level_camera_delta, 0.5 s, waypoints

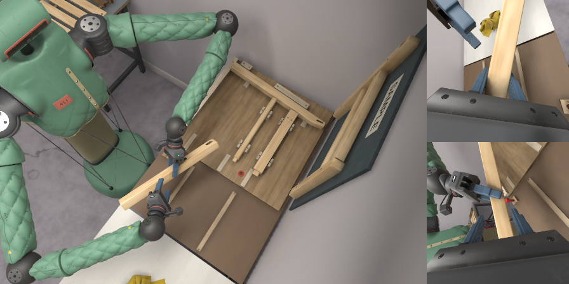R -156 1191 269, 8 54 84, 35 78 -53, 58. L -131 1238 346, -9 68 -72, -47 61 64, 40. Base. Camera 1525, 4 93 37, 100 -4 0

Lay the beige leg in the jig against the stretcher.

R500500500 L497496502498506499461 B500500500
